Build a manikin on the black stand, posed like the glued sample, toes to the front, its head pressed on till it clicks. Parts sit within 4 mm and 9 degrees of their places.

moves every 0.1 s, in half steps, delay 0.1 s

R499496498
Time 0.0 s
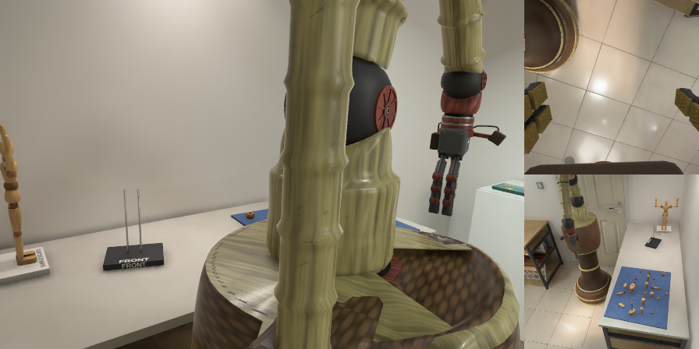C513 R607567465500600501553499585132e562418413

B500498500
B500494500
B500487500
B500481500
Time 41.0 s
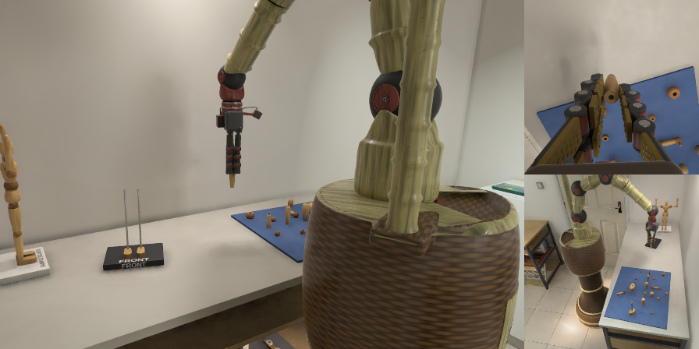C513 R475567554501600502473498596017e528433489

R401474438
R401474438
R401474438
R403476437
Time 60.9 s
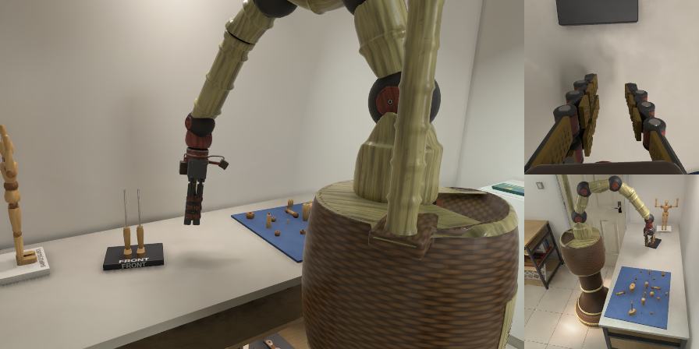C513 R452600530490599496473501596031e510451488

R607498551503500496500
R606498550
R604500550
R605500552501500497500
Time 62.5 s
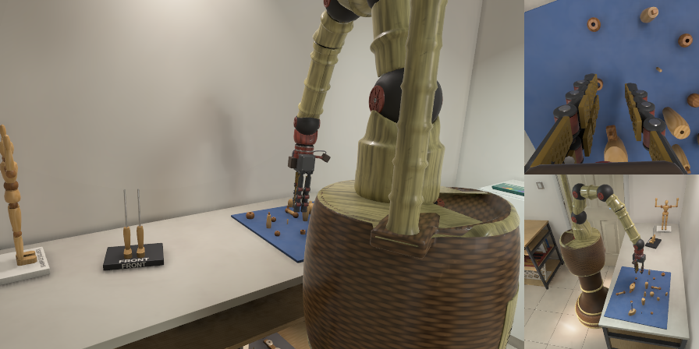C513 R536602573495600498472500596031e552450511

R604500550
R604500550503500496500
R605498552
R604498550503500496500
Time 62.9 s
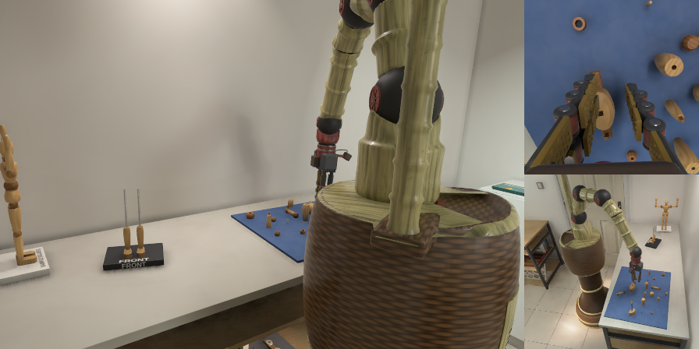C513 R559603585496600499472500596031e565454518

R604500550
R603504549502502495500
R600516548
R590528544
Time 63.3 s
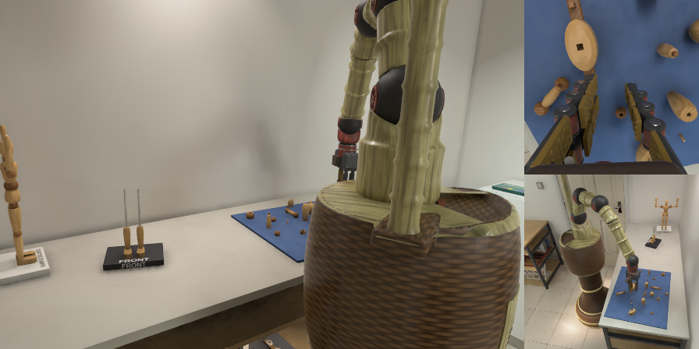C513 R580605595498600500473500596031e576459523

R564538528
R535538516
R513530503
R503516501
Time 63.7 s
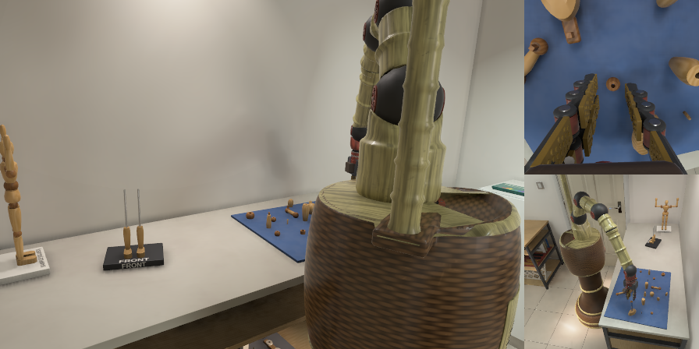C513 R589612600498600499473500596031e581466527

hold
hold
hold
R501498497
Re496520488
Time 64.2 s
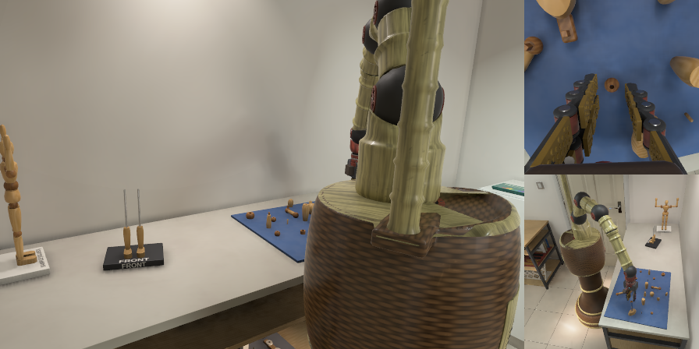C513 R589613600499600500473500596031e581468528

Re498520487
hold
hold
hold
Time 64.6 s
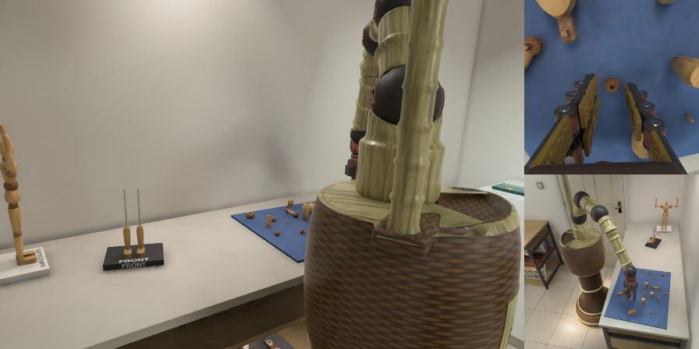C513 R589614600499600500473500596031e581470527

hold
hold
R497496495
hold
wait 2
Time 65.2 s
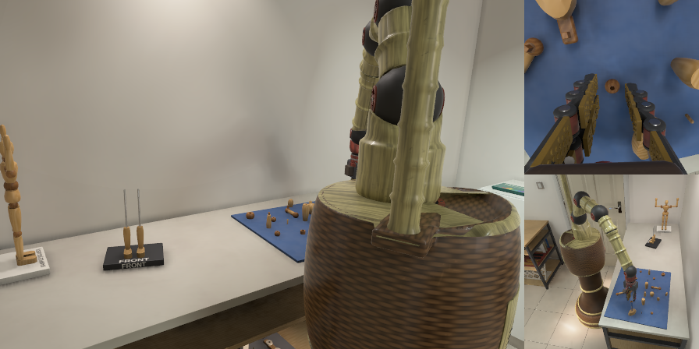C513 R589614600499600500473500596031e581469526

R504510500502498499500
R507526501
R506532499502500499500
R504526498502500499469
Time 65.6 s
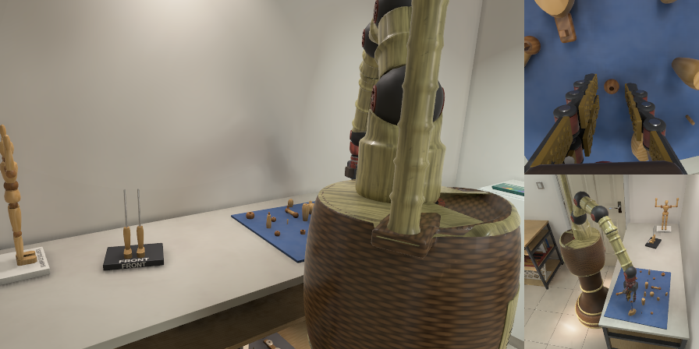C513 R589616600499600501472499596031e581471527

R501514497
R500508496
hold
hold
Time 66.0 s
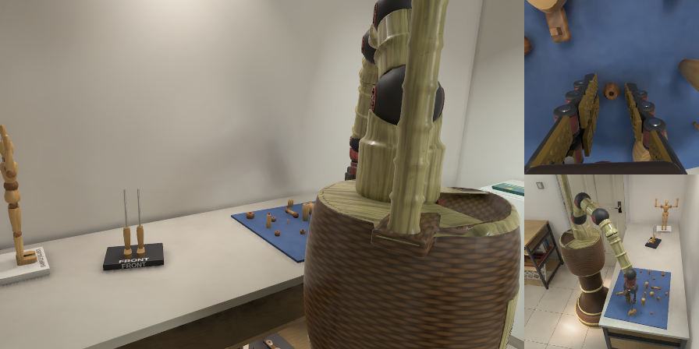C513 R590621600500600501472499596031e581474528

hold
hold
hold
hold
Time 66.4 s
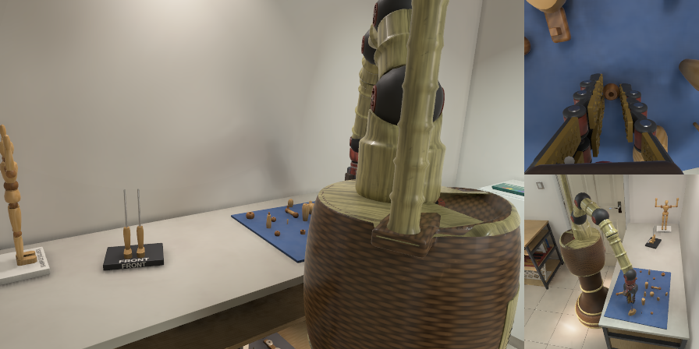C513 R590621600500600501472499596018e581475528

R492468493
R480440488
R452424477
R426432461
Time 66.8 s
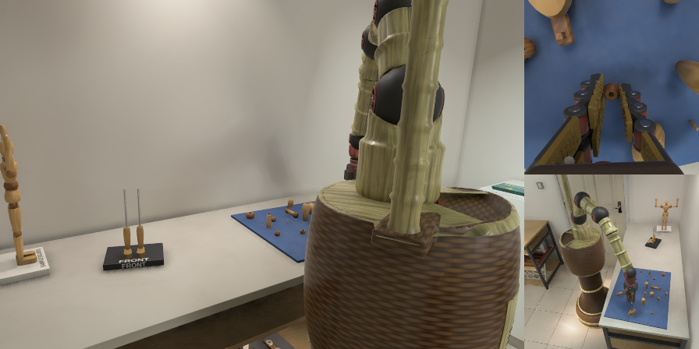C513 R587614599500600502472498596018e578467525

R407446453
R400458450
R398470449
R399470450
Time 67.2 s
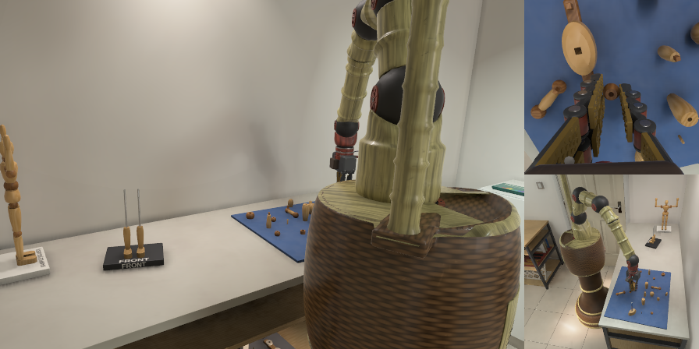C513 R569604590500600502472498596018e568456518

R398470449
R398468449
R397470447498500501500
R395470448
